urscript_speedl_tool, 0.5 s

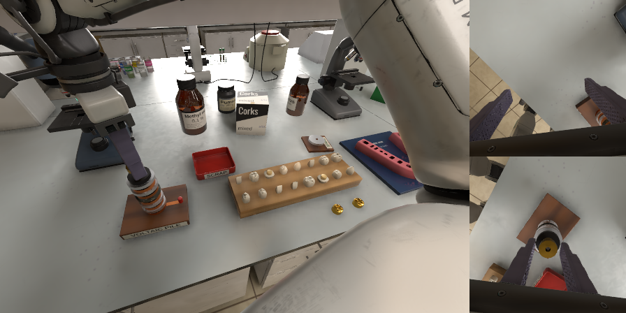R -208 268 262, 0 100 0, -67 0 74, 44. L -449 222 150, 0 100 0, 27 0 96, 128. Base. Head -32 43. Camera 452, 0 68 73, 100 0 0

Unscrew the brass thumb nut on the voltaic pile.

speedl(in_tool([0.001, -0.001, 0.000, 0.00, -0.01, 0.84]), a=5) # right
rq_move(168) # right
speedl(in_tool([0.000, 0.000, 0.000, 0.00, 0.00, 0.00]), a=5) # left
rq_move(0) # left
set_base([0.000, 0.000, 0.000])
set_head([0.00, 0.00])
